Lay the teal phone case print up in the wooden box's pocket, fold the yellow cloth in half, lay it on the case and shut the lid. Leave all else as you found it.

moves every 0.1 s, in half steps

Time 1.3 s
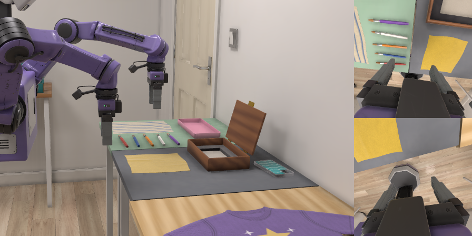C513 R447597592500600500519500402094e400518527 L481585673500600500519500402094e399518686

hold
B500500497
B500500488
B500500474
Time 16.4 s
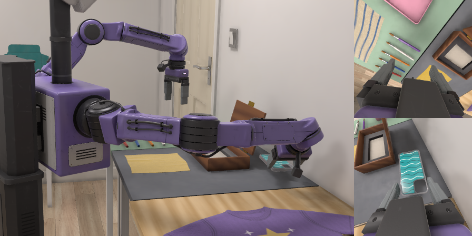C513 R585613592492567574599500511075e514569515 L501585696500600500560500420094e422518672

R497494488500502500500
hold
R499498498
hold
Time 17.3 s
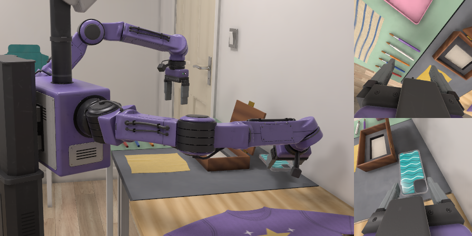C513 R583612589493567574600500510075e512570512 L501585696500600500560500420094e422518672

R414476456500490500500
R386474462500488500500
R369474479500484500500
R368478515501484502500
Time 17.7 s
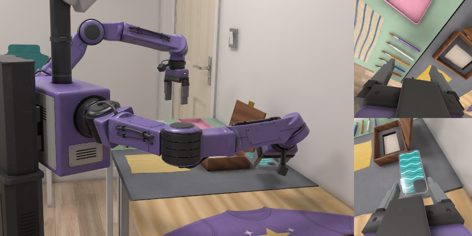C513 R569608583490567574599500514075e502573501 L501585696500600500560500420094e422518672

R379484553501484502500
R406492593501488502500
R431498620500490500500
R449502637500492500500
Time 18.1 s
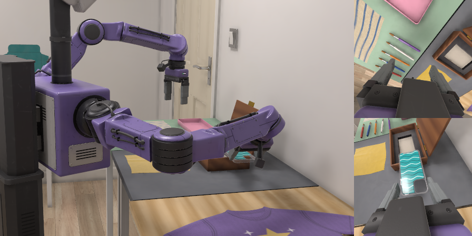C513 R553606594484567573598500521075e499575498 L501585696500600500561500420094e422518672

R458504640500494500500
R462506638500494500500
R464508634
R466512626e555480569
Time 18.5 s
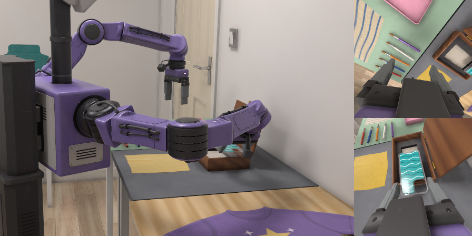C513 R547607615482567572597500525075e508570507 L501585696500600500560500420094e421518672

R470514618e549480571
R474514599e540488560
R480512578
R487506549
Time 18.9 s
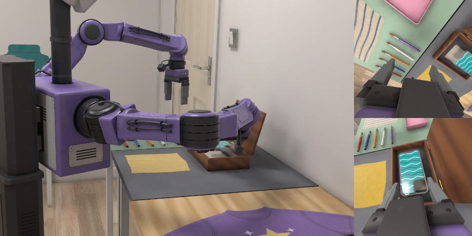C513 R543609631481567572597500525075e515567517 L501585696500600500560500420094e421518672

hold
hold
hold
hold
R499512503497500499500
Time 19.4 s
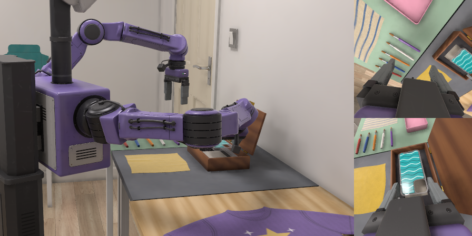C513 R542610634482567572597500525075e516567519 L501585696500600500560500420094e422518672

R499526503494500499500
R499536503492502498500
R499538503492502498500
R498534501
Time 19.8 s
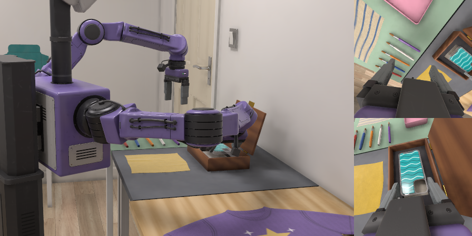C513 R542614635482570570597500524075e517567521 L501585696500600500560500420094e422518672

R498530501
R500526500
R500524500
R500516500
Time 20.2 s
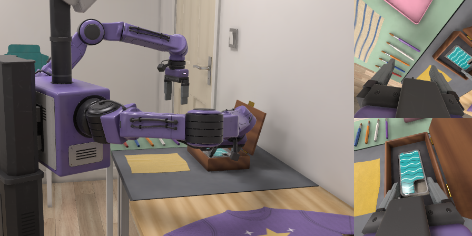C513 R542619635483571569597500524075e517567521 L501585696500600500560500420094e421518672

hold
hold
hold
R500500500500500500514
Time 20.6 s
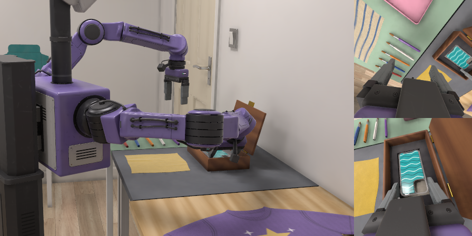C513 R542620635483571569597500524075e517568521 L501585696500600500560500420094e422518672

R500500500500500500508
hold
hold
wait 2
R503488486493500497500 L496506491500494500496
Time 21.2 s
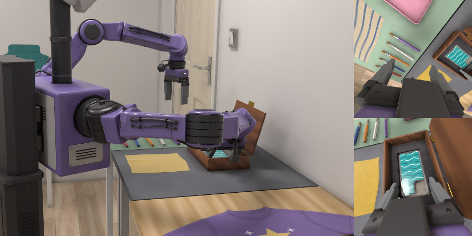C513 R542620635483571569597500524083e517568521 L501585696500600500561500420091e422518672

R506474470485500495500 L491514482500488500486
R512450442471500493500 L484526465497476499500
R511430419460500490500 L477536451497466499487
R504416401452502489500 L471548435494454499500
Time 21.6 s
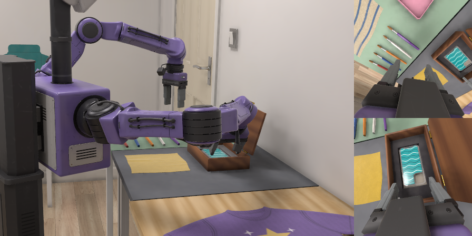C513 R543613626485580558597500524083e516565519 L499589691500600499570499429067e420516669

R491414396449502488500 L467558424496446501486e481478457
R461430408449502488500 L464562416494440502500e477480469
R431454428449502488488 L463564414494438502487e476482482
R400488454448502486500 L460564414494436502500e476484492
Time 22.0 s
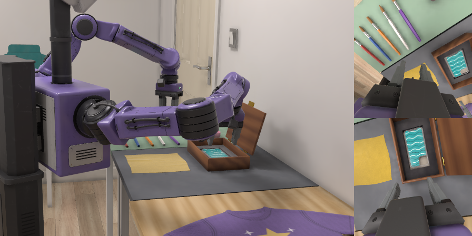C513 R537602613491593536597500523071e513560515 L493598678500600497589498454040e417513663

R375516474446502488480 L459564412494436502488e478486495
R362536491453502488500 L459562412494438502500e479488497
R356546497463500491484 L458562411494438502500e485490488
R354552500 L459562412492438503500e490492488
